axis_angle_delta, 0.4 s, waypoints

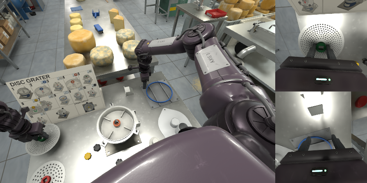R 567 -384 82, 0 0 -100, 91 -42 0, 72. L 551 269 75, 0 0 -100, -35 -94 0, 35. Base. Camera 121 -41 709, 51 -34 -79, -55 -84 0

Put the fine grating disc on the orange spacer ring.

right position: 0.0 0.0 0.0
left position: -2.5 -5.0 8.2; rotation: -0.21 -0.02 0.98 1.0; gripper: 0.1
base: 0.0 0.0 0.0
